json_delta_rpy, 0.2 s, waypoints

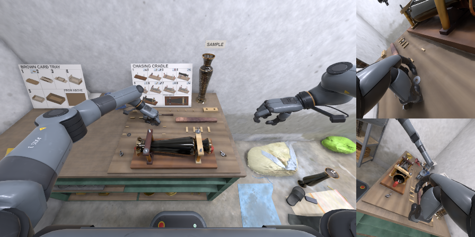R 462 -352 221, 5 23 -97, 17 96 24, 17, tips 17 23 107, 26 70 109, 6 44 75, -13 40 66. L 632 163 12, -1 -2 -100, 17 98 -2, 15, tips 17 -24 108, 26 -68 109, 6 -44 74, -13 -40 66. Base. Head 0 47. Camera 130 0 601, 68 0 -73, 0 -100 0

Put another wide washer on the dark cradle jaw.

{"right": {"position": {"x": -0.1, "y": 0.0, "z": 0.1}, "thumb": {"thumb_x": 0.1, "thumb_y": 0.1, "thumb_z": 0.4}, "index": {"index_x": 0.1, "index_y": 0.0, "index_z": 0.0}, "middle": {"middle_x": 0.0, "middle_y": 0.2, "middle_z": -0.7}, "ring": {"ring_x": -0.2, "ring_y": 0.1, "ring_z": -0.1}}, "left": {"position": {"x": -0.1, "y": 0.0, "z": 0.0}, "grip": 0.08, "thumb": {"thumb_x": 0.0, "thumb_y": -4.9, "thumb_z": 0.0}, "index": {"index_x": 0.0, "index_y": 4.9, "index_z": 0.0}, "middle": {"middle_x": 0.0, "middle_y": 0.2, "middle_z": -0.4}, "ring": {"ring_x": 0.0, "ring_y": 0.0, "ring_z": 0.1}}}
